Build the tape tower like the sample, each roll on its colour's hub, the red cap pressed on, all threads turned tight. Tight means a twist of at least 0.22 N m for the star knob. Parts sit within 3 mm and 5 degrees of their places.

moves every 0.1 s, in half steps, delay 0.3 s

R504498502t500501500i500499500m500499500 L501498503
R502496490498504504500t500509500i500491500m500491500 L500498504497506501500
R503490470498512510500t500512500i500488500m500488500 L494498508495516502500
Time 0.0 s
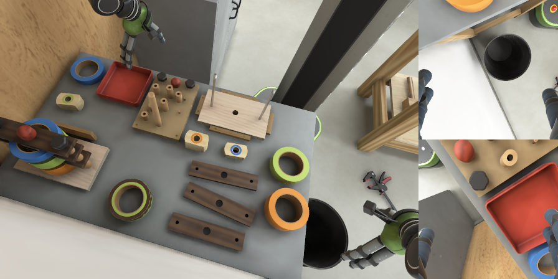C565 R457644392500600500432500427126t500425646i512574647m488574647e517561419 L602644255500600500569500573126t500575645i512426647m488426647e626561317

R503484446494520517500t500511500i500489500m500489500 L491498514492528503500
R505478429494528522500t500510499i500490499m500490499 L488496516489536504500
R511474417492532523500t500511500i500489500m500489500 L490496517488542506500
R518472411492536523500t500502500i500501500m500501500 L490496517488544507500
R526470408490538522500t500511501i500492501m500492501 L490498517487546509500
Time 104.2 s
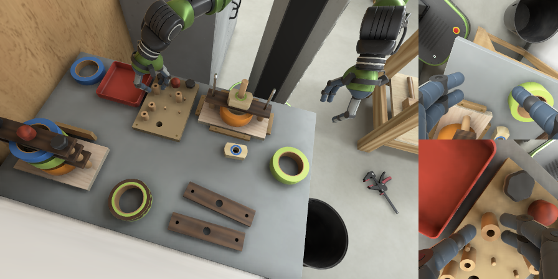C565 R465661370504600501589496545024t500479646i512520646m488521646e528616447 L600642343489599491508492401056t500537645i512464647m488463647e655597435

Rt500505500i500496500m500496500
Rt500501500i500495500m500496500
Rt500504498i500497499m500498499
Rt500512495i500492497m500492497
Rt500520490i500487494m500487494
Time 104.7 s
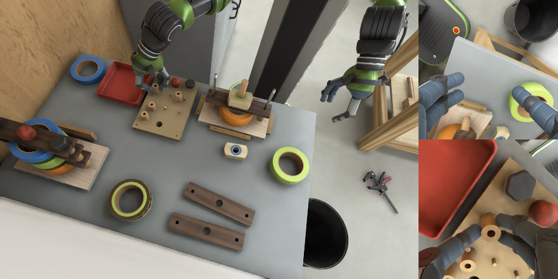C565 R465661370504600501589496545015t500485646i512516647m488517647e528616447 L600642343489599491508492401056t500537645i512464647m488463647e655597435

R502494501t500520490i500485493m500485494
R504468502i500484493m500485494
R507436499t500517492
R528410493500496500500
R554398488500490500500m500485494
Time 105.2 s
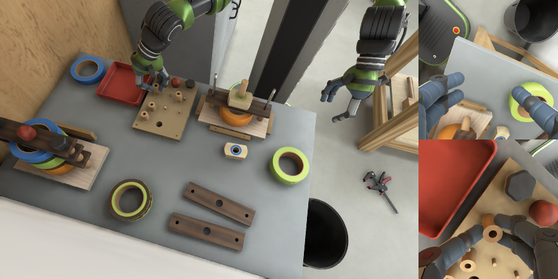C565 R465661370504600501589496545009t500488644i512515646m488515646e528616447 L600642343489599491508492401056t500537645i512464647m488463647e655597435

R582400481501484498500
R600406476501478498500
R609412474501474498500
R614414474500472500500
R614416474500472500500
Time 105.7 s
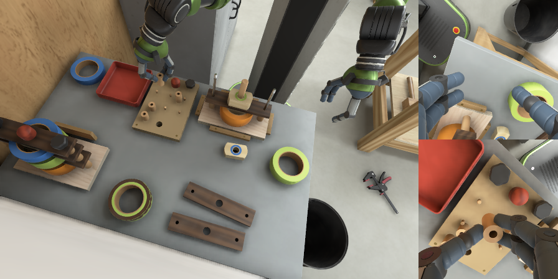C565 R474643368503600502586496550009t500488644i512515646m488515646e528616446 L600642343489599491508492401056t500537645i512464647m488463647e655597435

R612416473501474498500
R607420475501476498500
R600430476501478498500
R587456479501484498500
R569482484501490498500
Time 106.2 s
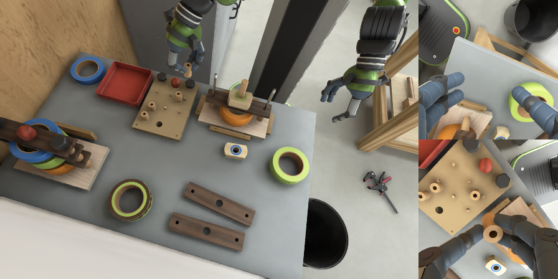C565 R497625362503600502575496566009t500488644i512515646m488515646e529615441 L600642343489599491508492401056t500537645i512464647m488463647e655597435

R545498490501494498500
hold
hold
hold
Rt500516493i500483493
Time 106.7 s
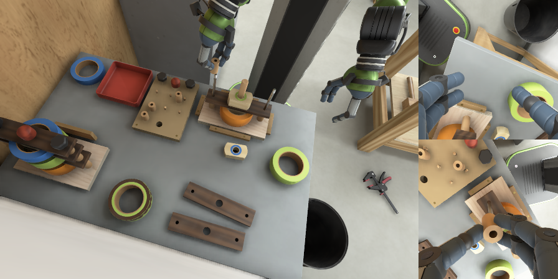C565 R512618358503600503569496573009t500488644i512515646m488515646e530615437 L600642343489599491508492401056t500537645i512464647m488463647e655597435

hold
hold
R501500503
R499504502503500499500
R499508502506500496500
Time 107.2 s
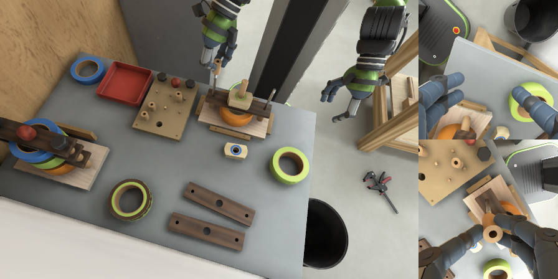C565 R513619358503600503568495573009t500488644i512515646m488514646e530615437 L600642343489599491508492401056t500537645i512464647m488463647e655597435

R498510499509500495500
R500510500509500495500
R500512500
R499512502
R499512502
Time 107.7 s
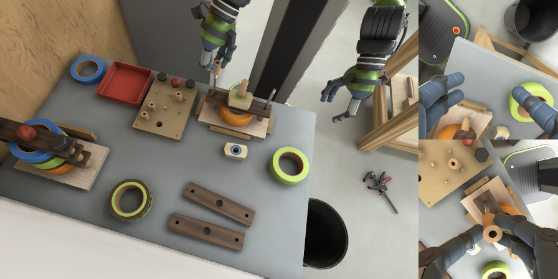C565 R512620358505600507568491572009t500488644i512515646m488514646e530614436 L600642343489599491508492401056t500537645i512464647m488463647e655597435

R499512502
R501512503
R501512503
R501512503
R500512500
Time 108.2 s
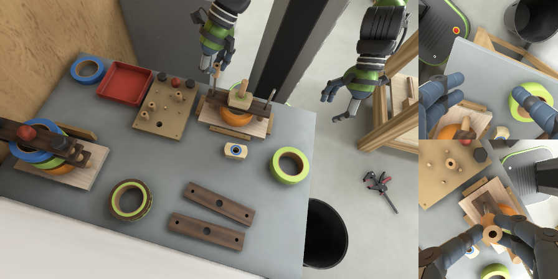C565 R512623358506599509568490572009t500488644i512515646m488514646e530614437 L600642343489599491508492401056t500537645i512464647m488463647e655597435

R500512500
R500512500
R501508503
hold
hold
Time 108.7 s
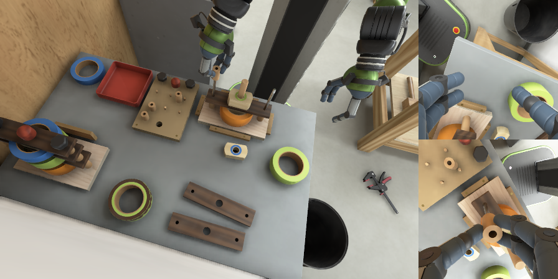C565 R512626358506599509568490572009t500488644i512515646m488514646e530615438 L600642343489599491508492401056t500537645i512464647m488463647e655597435

hold
R499520502
R499542502
R499564502
R501574503
R501574503
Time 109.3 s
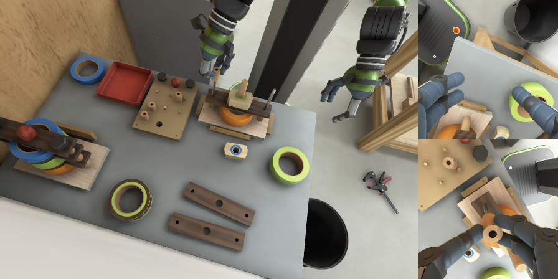C565 R512628358506599509568490572009t500488644i512515646m488514646e530615440 L600642343489599491508492401056t500537645i512464647m488463647e655597435

R501568503
R501554503t500516493i500482492m500484493
R499538502
R500526500
R500516500
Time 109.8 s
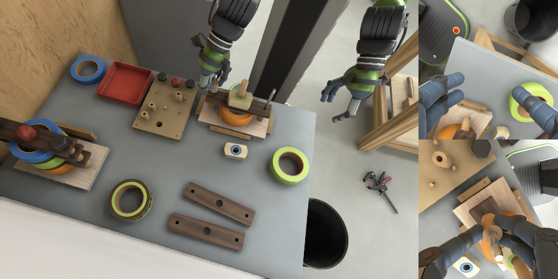C565 R512642358506599509568490572009t500488644i512515646m488514646e531616447 L600642343489599491508492401056t500537645i512464647m488463647e655597435

hold
hold
hold
hold
R499502502
